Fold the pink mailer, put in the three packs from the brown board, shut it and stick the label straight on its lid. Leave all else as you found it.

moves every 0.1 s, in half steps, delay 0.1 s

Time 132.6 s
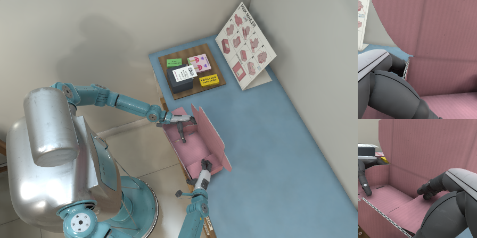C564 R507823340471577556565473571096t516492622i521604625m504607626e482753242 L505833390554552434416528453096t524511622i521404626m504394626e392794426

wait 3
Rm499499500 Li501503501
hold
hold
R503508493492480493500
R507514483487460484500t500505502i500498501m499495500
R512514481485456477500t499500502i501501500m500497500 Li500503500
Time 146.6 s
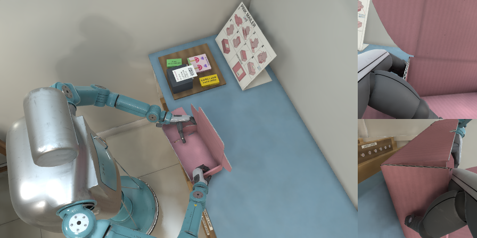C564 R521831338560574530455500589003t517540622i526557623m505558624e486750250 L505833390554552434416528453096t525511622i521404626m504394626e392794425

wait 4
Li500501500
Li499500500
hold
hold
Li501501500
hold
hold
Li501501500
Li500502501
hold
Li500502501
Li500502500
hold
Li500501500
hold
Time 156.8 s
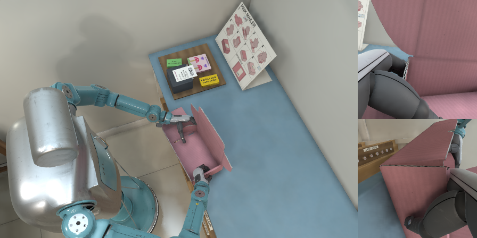C564 R522831338557576530453500588007t516538622i522560624m505560624e487748252 L505833390554552434416528454096t525511622i520404626m504394626e392794426

hold
Rt499497501i499503501m499503501
Ri499500500m499501501
R500502500t500502500i499497499m499500500 Li501501500
R500504500t500506499i500495498m500498499
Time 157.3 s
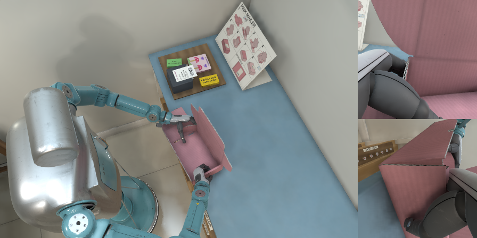C564 R522831339557576530453500588012t516535623i521562625m504562625e487749252 L505833390554552434416528453096t525511622i520404626m504394626e392794425

Rt500496502i501502501m500500501
Rt499495502m500501501 Li500502501
R500502500499500502500t500499500i500500501m500500501 Li500501500
Rt501508498i499494499m500497499
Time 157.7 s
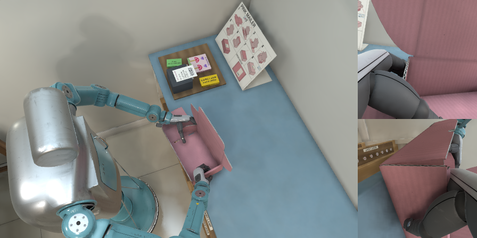C564 R522832339557576530453500588014t515533624i521562625m504562625e487749252 L505833390554552434416528454096t525511622i521404626m504394626e392794426

Rt500500501i500499500m500499500
Rt500499501i500500499 Li500502501
Rt500502499i500498499m500499499 Li500503501
Rt500499500i500499500m500499500 Li500502501
Ri500499501 Li500501500
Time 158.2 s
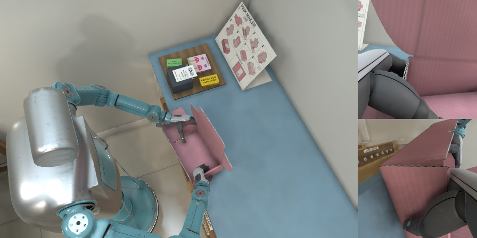C564 R521832339557577530453500588010t515535624i521560625m504560625e487748252 L505833390554552434416528453096t525511622i521405627m504394626e392794425

Ri500502501m500501501
Rt500503499i500499499m500500499
Rt501507498i500496498m500498499
R502502501t501510497i500494498m501496499
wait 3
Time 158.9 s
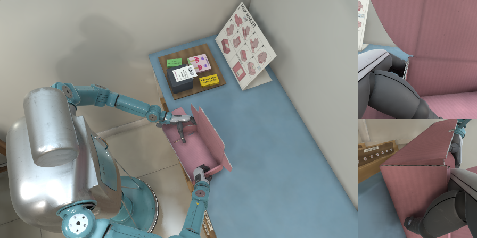C564 R522832339557577530453500588006t516538623i521558625m505559625e487749252 L505833390554552434416528453096t525511622i521403627m504394626e392794426

hold
hold
Li501501500
hold
Li501501501
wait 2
R502502501 Li500503500
Li500503500
R500504500501500498500 Li500501500
R500508500504500495500
R500512500505500493500
R500514500501500492500
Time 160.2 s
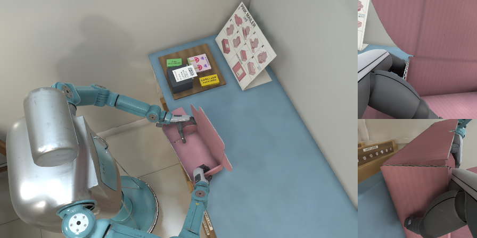C564 R522832339558575531454500589006t516538623i521558624m505559625e486751251 L505833390554552434416528454096t525510622i521403626m504394626e392794426

R500518500497500490500
R499520502490498487500
R500522500489498489500
R500522500500498496500
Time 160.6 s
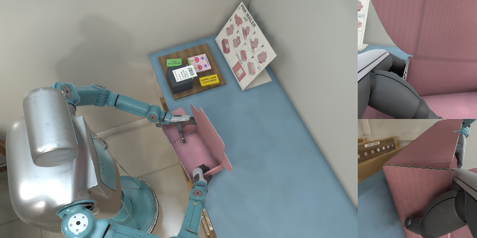C564 R521832339562573527454506588006t515538623i521558624m505558625e488747254 L505833390554552434416528454096t525510622i521402626m504394626e392794426

R501520498513498501500
R501518496521498506500
R502520494517498505500
R501520496500496494500t502510497
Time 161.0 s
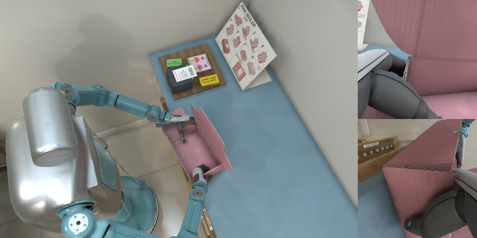C564 R521832339559574531455498589007t514535624i521557624m505558625e485753250 L504833390554552434416528453096t525510622i521403626m504394626e392794425

R503520499488494487500
R502518501488494487500
R501514498 Li500502500
R503506499509496504500
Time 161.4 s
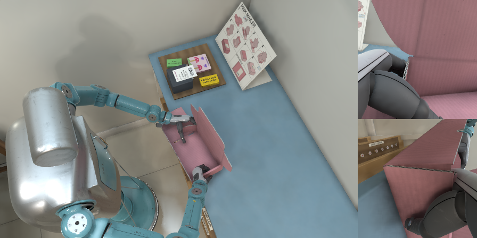C564 R521833339563574525455508589006t514537623i521558624m505558625e488746255 L505833390554552434416528453096t525510622i521403626m504394626e392794425

R503502497515498510500
R503502497 Li500502500
Li500501500
hold
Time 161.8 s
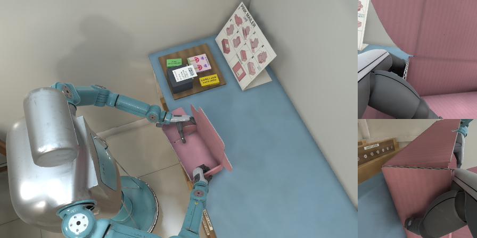C564 R521832339559575529455501589006t515537623i521558624m505558625e487750252 L505833390554552434416528454096t525510622i521405626m504394626e392794425

hold
Li500501500
Rt501512496i499494498m500497498 Li500501501
Rt503524490i499486495m500493497 Li500502501
Rt505536480i499478489m500488494
Rt506537480i499478489
hold
R503502499
Rt506537479i500478489 Li500502500
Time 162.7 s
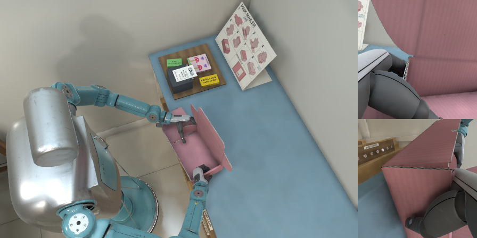C564 R521832339559575529455501589003t514539623i521556624m504557624e487749252 L505833390554552434416528453096t525511622i521406627m504394626e392794425

Li500501500
hold
Li500501501
hold
Li500501500
hold
Li500501500
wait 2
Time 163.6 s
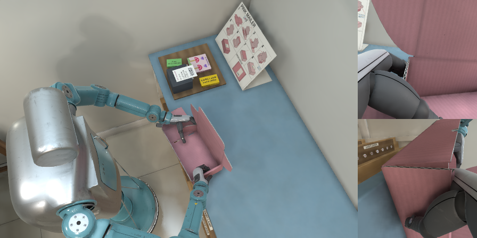C564 R521832339559575529455501589003t515539623i521556624m504557624e487750252 L505833390554552434416528454096t525510622i521403626m504394626e392794425

Li501500500
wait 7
Li499500500
hold
hold
hold
hold
hold
Li501501500
hold
hold
hold
Li500501500
hold
Li500502500
Li500501500
hold
hold
Li500501501
hold
Li500502501
hold
hold
Li500502500
Li500501500
hold
hold
hold
hold
Li501500500
Rt504537479 Li501500500
Li500501500
Li499500500
Li499501500
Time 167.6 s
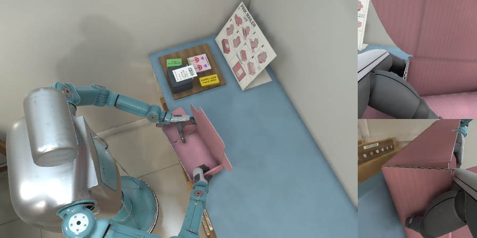C564 R521832339559575529455501589003t514539623i521556624m504557624e487750252 L505833390554552434416528454096t525510622i521405626m504394626e392794426

hold
hold
hold
Li500501500
hold
Li501500500
Li501500500
hold
Li500501500
hold
Li500502501
hold
Li500502501
hold
hold
Li500502500
Li500501500
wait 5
Li500501500
Li501500500
Li500500501
hold
Li500501500
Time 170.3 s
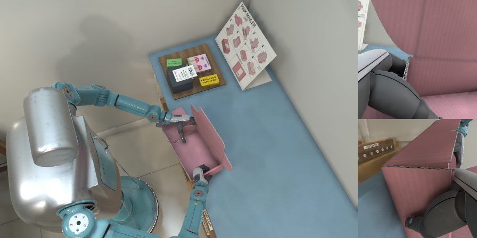C564 R521832339559575529455501589003t514539623i521556624m504557624e487750252 L505833390554552434416528453096t525511622i521401626m504394626e392794425

Li500503500
Li500502500
Li500500499
Li500498499
Li501497499
Li501496498
Li501495498
Li501495498
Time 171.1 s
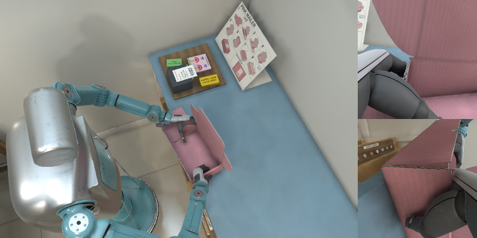C564 R521832339559575529455501589003t514539623i521556624m504557624e487750252 L505833390554552434416528453096t524510622i521398625m504394626e392794426

Li501494498
hold
Li500495498
Li500496498
Li500496498
hold
Li500495498
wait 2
Li500498500
Li501500500
Li500501501
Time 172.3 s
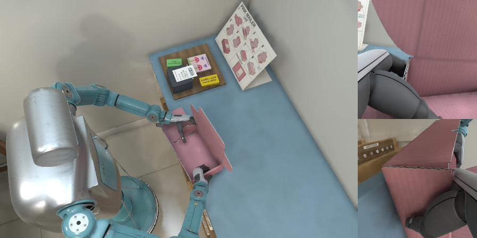C564 R521832339559575529455501589003t514539623i521556624m504557624e487750252 L505833390554552434416528454096t524509623i521393624m504394626e392794426

hold
hold
hold
hold
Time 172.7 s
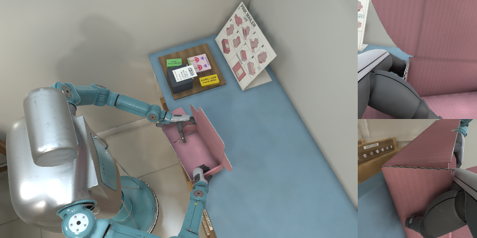C564 R521832339559575529455501589003t514539623i521556624m504557624e487750252 L505833390554552434416528454096t524509623i521396625m504394626e392794426

hold
hold
Li500498499
hold
Li500497499
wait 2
Li500499500
L500510496504498500500
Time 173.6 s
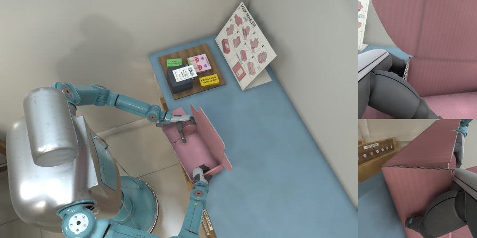C564 R521832339559575529455501589003t514539623i521556624m504557624e487750252 L505833390554552434416528454096t524509623i521393624m504394626e392794426

L501502492500494504500i500501501
Rm501490495 L498494495497490507500
L495488502498490506500t492499500
L492480514501492503500t497499500
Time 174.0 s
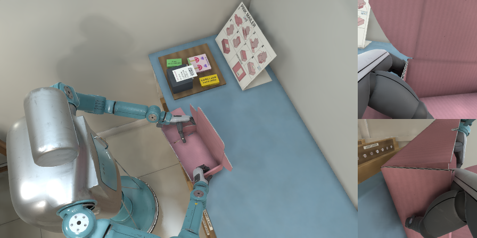C564 R522832339559575530454501589003t514539623i521556624m505557624e486750251 L504831390554554436417523449096t514508622i521395625m504394626e387801413

L481474538503496497500t500502501
L465476557506500496500t504504501
L445482562510506513500t504505501e452474561
L433486551511512532500t500503500e457474554
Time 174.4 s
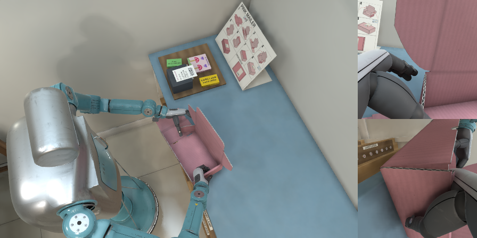C564 R522832339559575530454500589003t514539623i522556624m506558624e486750251 L497827400553558438416523450096t516511623i521396625m504394626e379799420

L434482532512514546500t499501500e474472550
L440470511512514552500
L450434485512514550500
L459410462511514547500
